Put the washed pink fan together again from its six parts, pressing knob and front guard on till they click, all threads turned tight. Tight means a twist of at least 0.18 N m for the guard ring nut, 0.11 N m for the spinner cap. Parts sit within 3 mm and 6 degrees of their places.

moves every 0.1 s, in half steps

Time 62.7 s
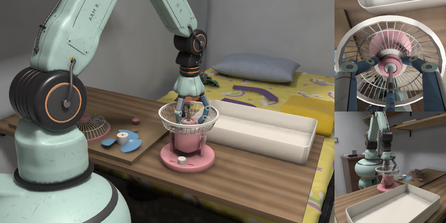C524 R521616505500600500550500413059t500463646i533519647m468519646e477488466

R500500500499394498500
R500500500500394500500
R502500499500396500500
R502500499500396500500
R500500500499394498500
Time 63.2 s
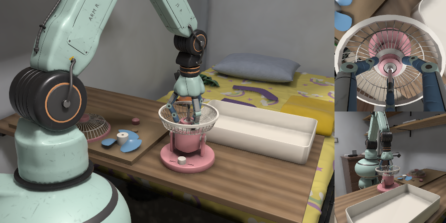C524 R521616505500600500600500494059t500463646i533519647m468519646e477488466

R500500500499396498500
R500498500500396500500
R500498500500396500500
R500500500499394498500
R500500500499396498500
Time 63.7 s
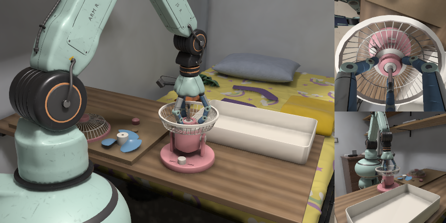C524 R521616505500600500560500580059t500463646i533519647m468519646e477488466

R500500500499396498500
R501500502499396498500
R500500500497396500500
R500500500498396501500
R500500500500396500500
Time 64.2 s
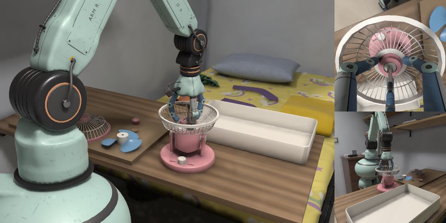C524 R521616505500600500468500595059t500463646i533519647m468519646e477488466

R500500500500394500500
R500500500499396498500
R500500500499394498500
R498500501499396498500
R500500500500402500500
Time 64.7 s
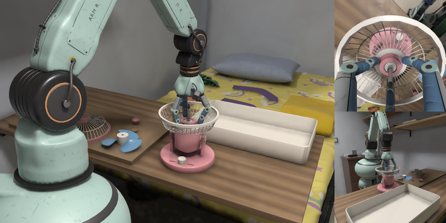C524 R521616505500600500404500527059t500463646i533519647m468519646e477488466

R500500500500416500500
R500500500500440500500
R500500500500472500500
hold
hold
Rt500505500i495497500m504497500
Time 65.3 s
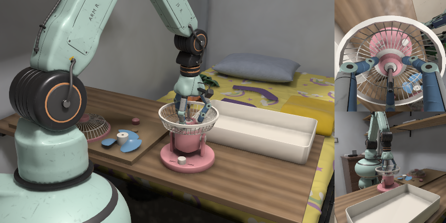C524 R521616505500600500400500491059t500463646i533519647m468519646e477488466

hold
Rt500505500i495497500
Rt500505500i495497500m504498500
Rt500505500i495497500m504498500
Rt500499500i499500499m504498500
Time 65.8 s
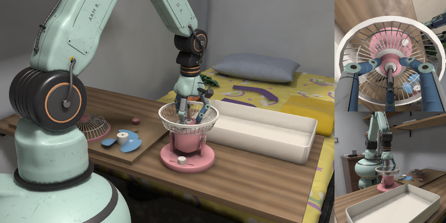C524 R521616505500600500400500492046t500470647i527516647m473516647e477488466

Rt500501500i497498499m501499500
Rt500508498i489494496m509495497
Rt500515495i481489492m517490493
Rt500519492i476486488m522487489
R500500500500516500500t500518493
R500500500500546500500i477487489m521488490
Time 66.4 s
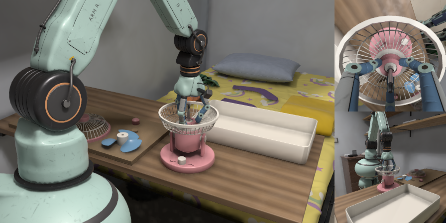C524 R521616505500600500400500501043t500471646i526515646m475515646e477488466

R500500500500572500500
R500500500500590500500
R498500501500602500500
R498500501501606502500
R500500500501606502500
